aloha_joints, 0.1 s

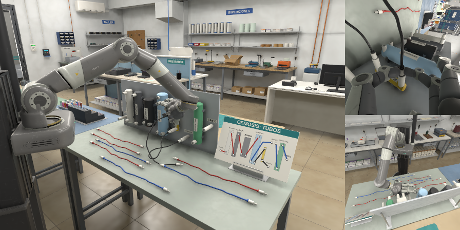R joints -9 59 -10 77 -81 -91 61, 682 269 221, -11 85 -51, -25 48 84, 6, tips 0 -17 158, 30 89 178, 0 12 161, -30 89 179. Torso joints 927. Base. Camera 232 -1011 670, 33 89 -31, 94 -35 -1
[-0.164, 1.035, -0.178, 1.352, -1.407, -1.582, 1.064, 0.04, 0.000, -0.017, 0.158, 0.030, 0.089, 0.178, 0.000, 0.012, 0.161, -0.030, 0.089, 0.179, 0.927, 0.000, 0.000, 0.000]

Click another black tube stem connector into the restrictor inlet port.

[-0.163, 1.034, -0.178, 1.356, -1.406, -1.582, 1.061, 0.00, 0.000, -0.010, 0.153, 0.030, 0.090, 0.178, 0.000, -0.001, 0.153, -0.030, 0.090, 0.178, 0.927, 0.000, 0.000, 0.000]
